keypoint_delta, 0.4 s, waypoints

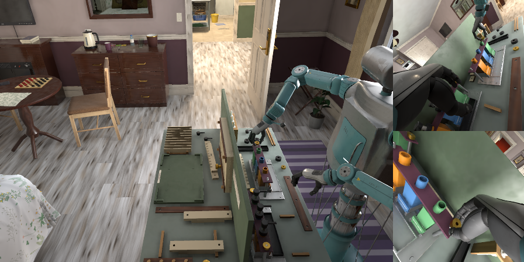R 338 912 1293, 0 100 1, -96 1 -26, 20, tips 15 28 124, 21 64 125, 4 62 125. L 448 836 845, -16 98 14, 75 21 -63, 58, tips 15 -10 124, 22 -83 126, 4 -83 125. Base. Camera 1050, -1 54 84, 100 2 0

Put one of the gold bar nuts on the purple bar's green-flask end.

R500506500486500496514500504t500510498i500495499m500497499 L500500500504501497497499503t500500500i500500500m500500500 B500500500
